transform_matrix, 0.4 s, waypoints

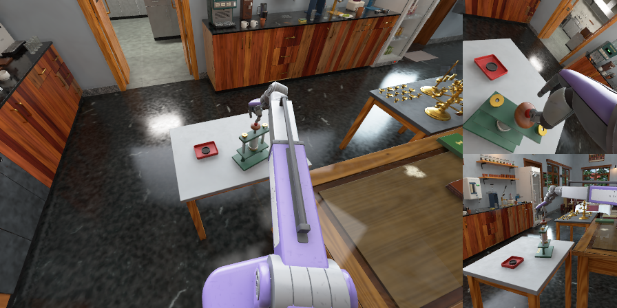R 780 -127 294, 0 -1 -100, 93 37 -1, 14, tips 15 25 121, 15 71 123, 6 36 87, -9 31 78, -18 32 70. Base. Head -12 49. Camera 30 154 920, 64 -14 -75, -21 -98 0
matrix: -0.372 0.928 -0.005 0.780 0.928 0.372 -0.007 -0.127 -0.005 -0.007 -1.000 0.294; gripper: 0.014; thumb: 0.015 0.025 0.121; index: 0.015 0.071 0.123; middle: 0.006 0.036 0.087; ring: -0.009 0.031 0.078; little: -0.018 0.032 0.070
base: 0.000 0.000 0.000
head: -0.213 0.855

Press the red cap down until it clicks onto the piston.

matrix: -0.373 0.928 -0.001 0.780 0.928 0.373 -0.005 -0.126 -0.004 -0.003 -1.000 0.282; gripper: 0.017; thumb: 0.015 0.023 0.122; middle: 0.007 0.036 0.086; little: -0.018 0.032 0.071
